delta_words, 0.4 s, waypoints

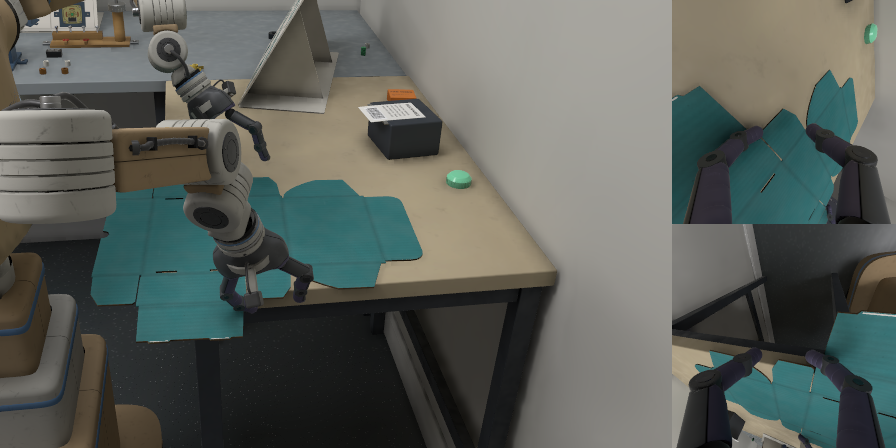R -56 617 810, 24 90 37, -96 28 -5, 51, tips 0 -34 146, 0 33 146. L -127 600 1194, 61 77 -20, 70 -64 -31, 50, tips 0 34 146, 0 -32 147. Base. Camera 636, 2 52 85, 100 -5 0

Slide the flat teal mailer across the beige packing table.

R left 2 up 10 away 5 ccw 1 open 1t500500500i500500500 L left 14 up 9 away 3 tipaway 0 open 1i500499500 B501500500
